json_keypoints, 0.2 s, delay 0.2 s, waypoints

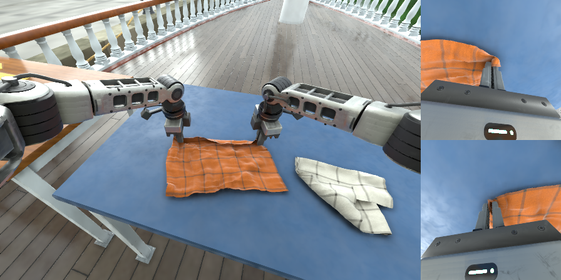R 577 -156 824, 11 1 -99, -98 -19 -11, 8. L 577 127 824, 11 0 -99, 99 -1 11, 3. Base. Head 2 45. Camera 121 3 1276, 71 3 -71, 4 -100 0
{"right": {"points": [563.8, -156.7, 943.4, 590.5, -153.3, 825.6, 562.9, -158.6, 822.6]}, "left": {"points": [564.0, 127.4, 943.4, 588.3, 127.0, 825.4, 566.0, 127.2, 822.9]}, "base": [0.0, 0.0, 0.000], "head": [0.036, 0.787]}

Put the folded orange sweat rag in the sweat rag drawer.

{"right": {"points": [567.4, -158.2, 941.4, 605.7, -152.9, 823.9, 546.5, -162.8, 819.6]}, "left": {"points": [570.6, 126.7, 942.0, 606.8, 126.9, 823.7, 546.4, 127.1, 820.7]}}
